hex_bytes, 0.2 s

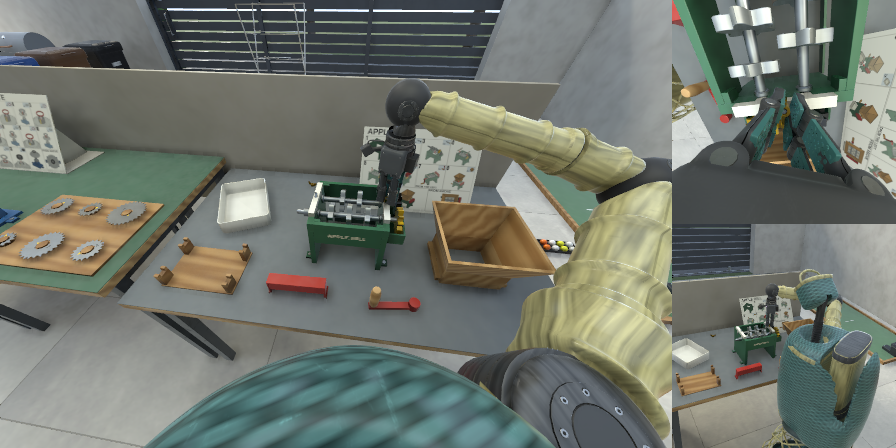R 141 384 481, 0 100 0, 52 1 86, 10. Base. Head -19 46. Camera 601, 0 72 70, 100 0 0

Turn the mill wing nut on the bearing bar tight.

7F57F98027FD804CD2FFF800800800800800
